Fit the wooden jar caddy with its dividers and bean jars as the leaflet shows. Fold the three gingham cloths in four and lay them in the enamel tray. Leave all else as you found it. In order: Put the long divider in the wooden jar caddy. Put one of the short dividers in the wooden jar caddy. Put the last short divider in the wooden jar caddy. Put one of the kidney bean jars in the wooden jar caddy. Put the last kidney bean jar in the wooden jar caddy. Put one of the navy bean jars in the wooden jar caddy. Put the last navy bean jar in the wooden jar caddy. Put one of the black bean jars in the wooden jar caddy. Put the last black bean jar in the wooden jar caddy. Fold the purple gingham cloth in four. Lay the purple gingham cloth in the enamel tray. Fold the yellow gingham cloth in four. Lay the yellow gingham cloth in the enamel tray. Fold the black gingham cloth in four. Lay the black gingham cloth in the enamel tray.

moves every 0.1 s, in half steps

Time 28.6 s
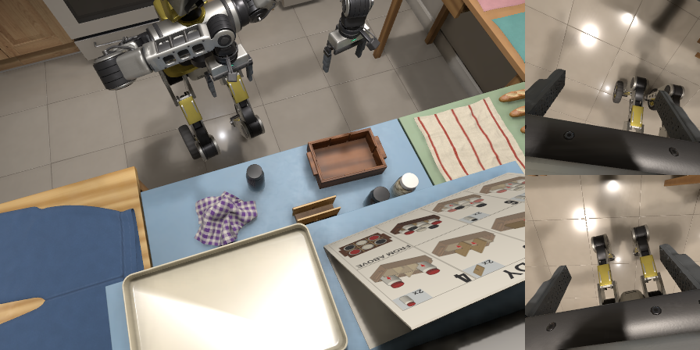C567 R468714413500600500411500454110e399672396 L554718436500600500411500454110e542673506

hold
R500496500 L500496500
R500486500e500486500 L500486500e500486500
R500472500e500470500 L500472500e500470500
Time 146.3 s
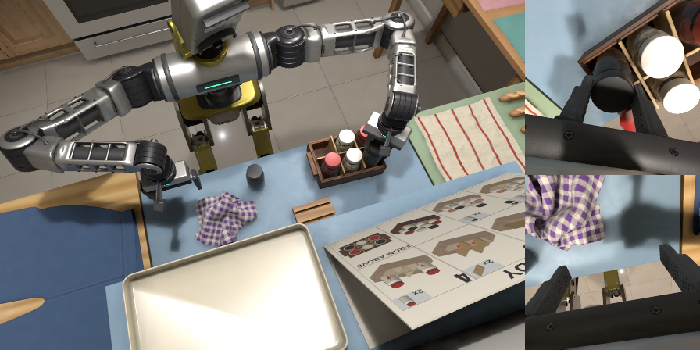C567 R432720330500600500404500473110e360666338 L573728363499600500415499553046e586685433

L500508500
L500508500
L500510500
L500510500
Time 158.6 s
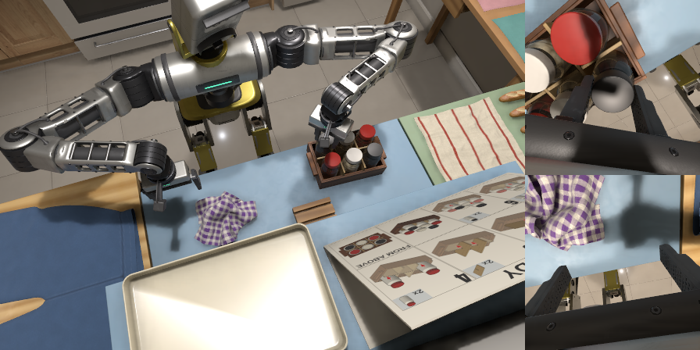C567 R432720330500600500404500473110e360666338 L538731372501600500415501553046e586685424

L498510500
L500510500
L502508500
L500508500
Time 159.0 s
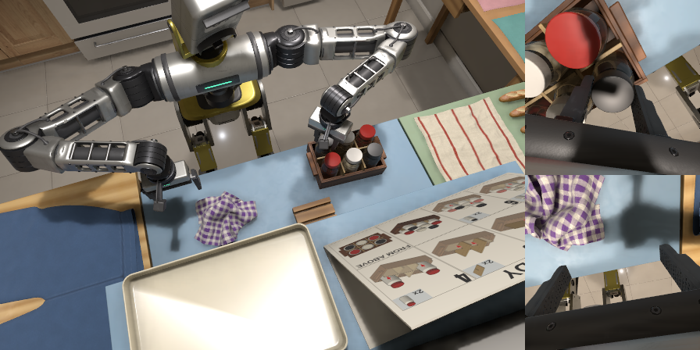C567 R432720330500600500404500473110e360666338 L538733372501600500415501553046e586685425

L500510500
L500498500
hold
hold
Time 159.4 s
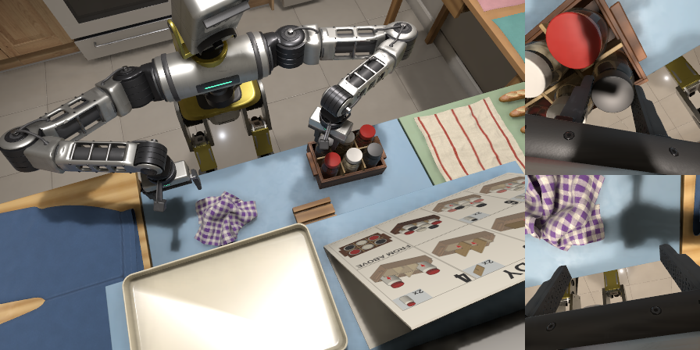C567 R432720330500600500404500473110e360666338 L538733372501600500415501553046e586685425

hold
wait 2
L500500500500500500514
hold
hold
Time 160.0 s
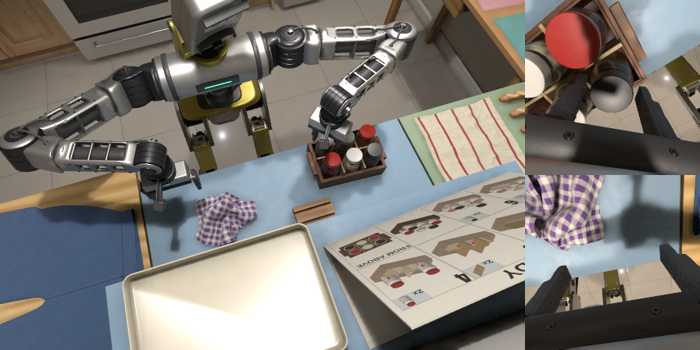C567 R432720330500600500404500473110e360666338 L538733372501600500415501553060e586685424

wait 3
R500496500 L500496500
R500486500e500486500 L500486500e500486498
R500472500e500470500 L500472500e500470498
R500458500e500460500 L500458500e500460498
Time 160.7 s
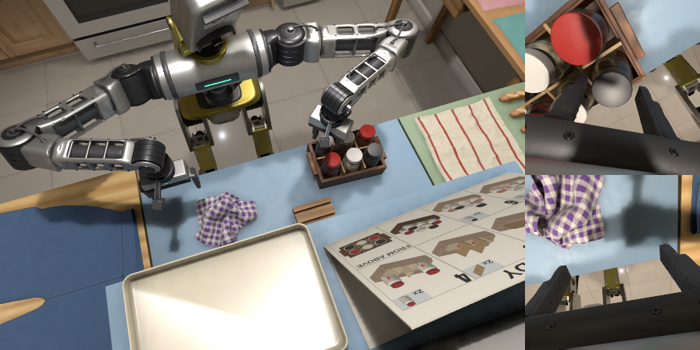C567 R432716330500600500404500473110e360662338 L538729372501600500415501553060e586682424

R500448500e500456500 L500450500e500456498
R500450500e500454500 L500452500e500456498
R500454500e500454500 L500454500e500456498
R500458500e500456500 L500456500e500456500
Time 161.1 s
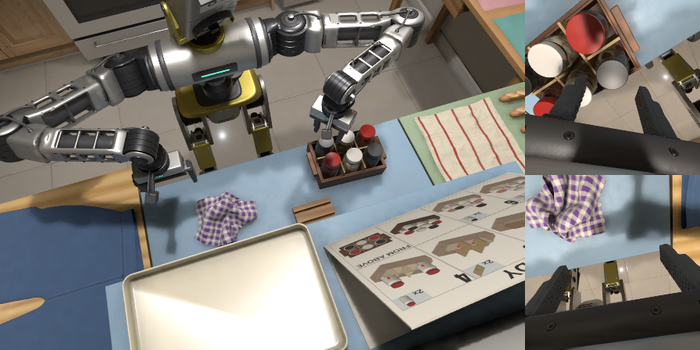C567 R432705330500600500404500473110e360652338 L538718372501600500415501553060e586672424

R500458500e500458500 L500458500e500456500
R500460500e500460500 L500460500e500458500
R500464500e500462500 L500464500e500460500
R500474500e500466498 L500474500e500464500
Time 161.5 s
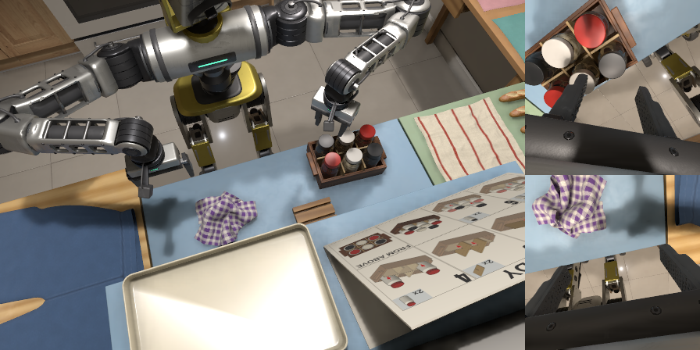C567 R432696330500600500404500473110e360643338 L538709372501600500415501553060e586663424

Re502480498 L500488500e500480500
hold
hold
hold
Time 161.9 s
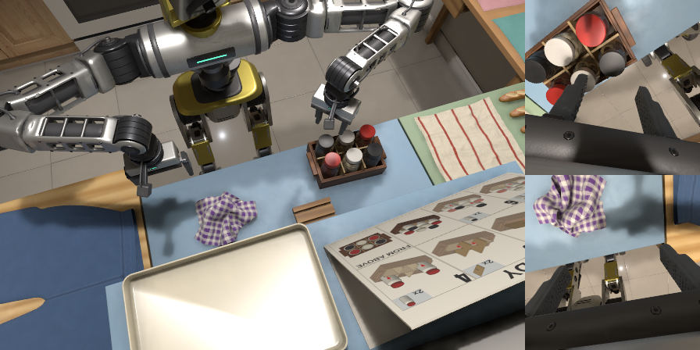C567 R432695330500600500404500473110e360641338 L538708372501600500415501553060e586660424

hold
R500500500505504497500 L493502496
R498504498509508496495 L481504492502500500497
R498508498514510493500 L468506487
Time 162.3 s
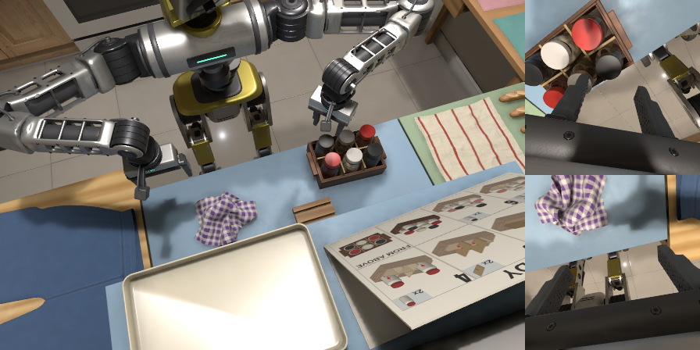C567 R432695329503600504403503477105e359642338 L535709370501600501415500553057e586660421

R498512498519514490496 L459510481500500500497
R497512497521518486500 L451512479
R497512495523520487496 L448512476500498502497
R499512496525520487500 L446512476
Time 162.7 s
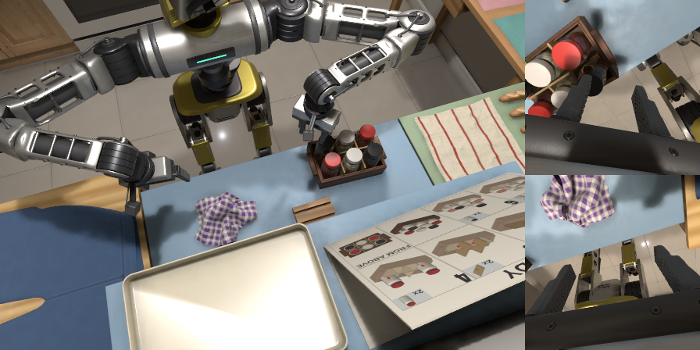C567 R431698329514597520402516492097e356646340 L524711365500600501415500552051e584661407

R499512496526520485496 L446512476
R499512496526520485500 L446512476
R499512496525520487496 L446512476500498500495e474500433
R499512496523520487500 L448512476
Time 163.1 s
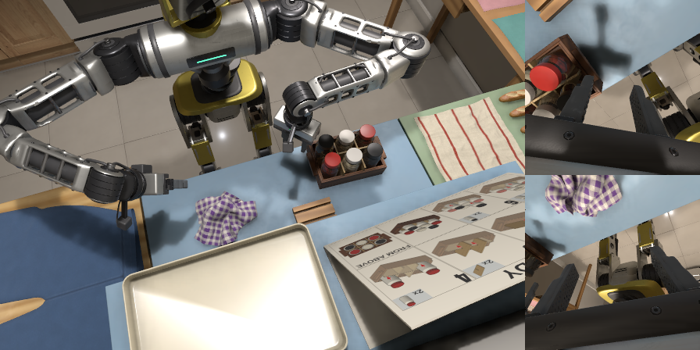C567 R431701328529589536404526511089e352651342 L512714360500600501414500552046e578662391

R497510495523520487497 L448512476500500500497
R497510495525520487500 L446512478
R499510494526520485496 L446512476498498502497
R499510494526520485500 L446512476
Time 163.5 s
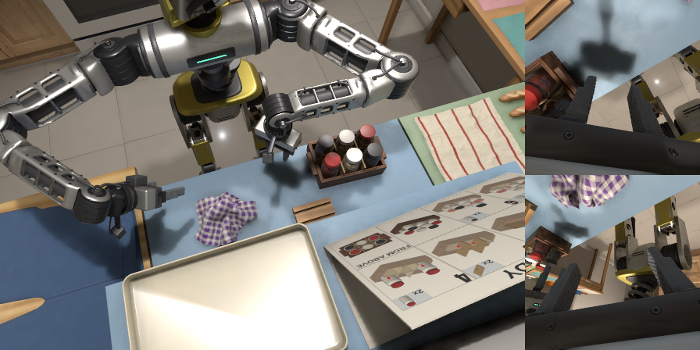C567 R431703326544577546411532532082e349656344 L500717355500600500414500551040e570664378

R499510494525520487496 L446512476
R500510492523520487500 L446512476
R498508491523520487496 L447512478500500500495
R498508491525520487500 L447512478500498500500
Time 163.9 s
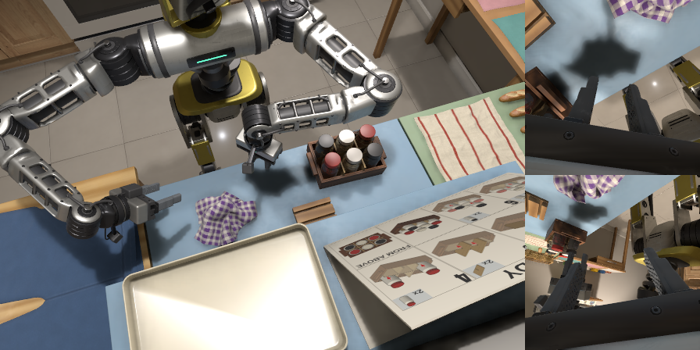C567 R430705325559562552421533551074e347660346 L488720350500600500414500551035e559666367

R500508492526520485496 L446512476500498502497e449500462
R498508491524522485500e492510508 L446514476e450502466
R498508491523522487496 L448512476500500500496
R498508489525520487500 L448516476
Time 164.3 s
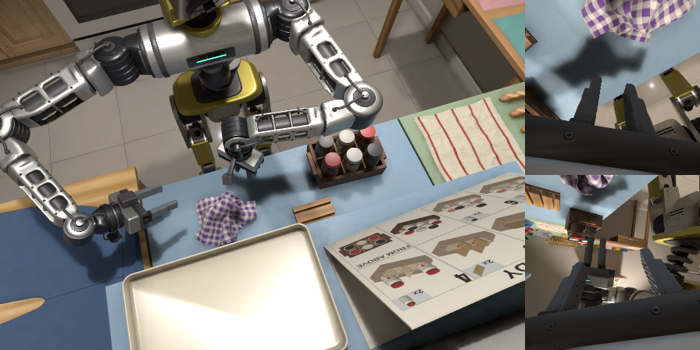C567 R430707323574545551434529569066e346662348 L476723344500600501413500550028e548667359

R498510489525520487496 L449524479500498502500
R498508489526520485500 L455532480
R496508489526520485496 L462540486
R496508489523520487500 L472548490
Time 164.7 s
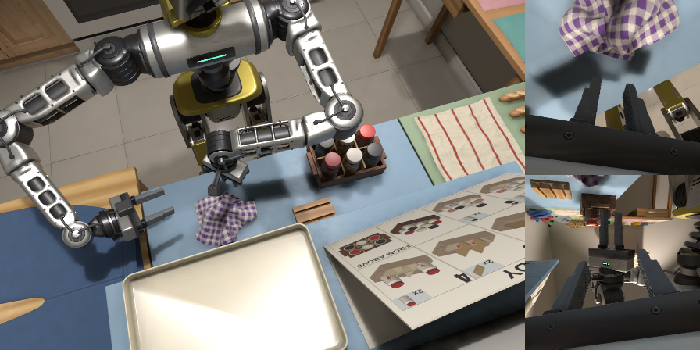C567 R429709320585526546449521583058e345666349 L466731341500600501413499549028e538671355

R496508489523520487496 L479554493
R497510487525520487500 L485558495
R497510487525520487497 L487558495
R497508487523518487500 L492554498
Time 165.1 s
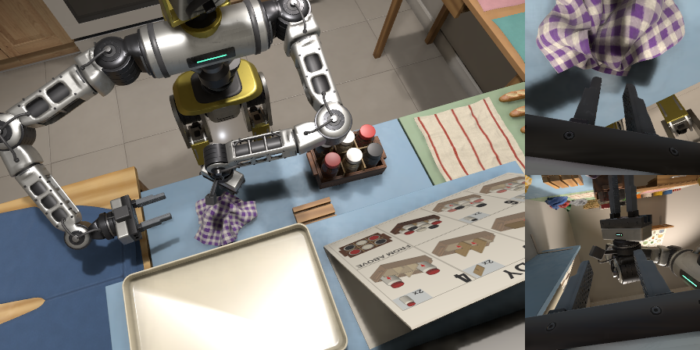C567 R429711317593509535464508593051e344669350 L463743339499600500413499549028e534678355

R496506489521516488500 L496548501
R498504491514512491500 L498536500
R499504494510508494500 L500524500e494504499
R500502498505504497500 L500512500e495496497
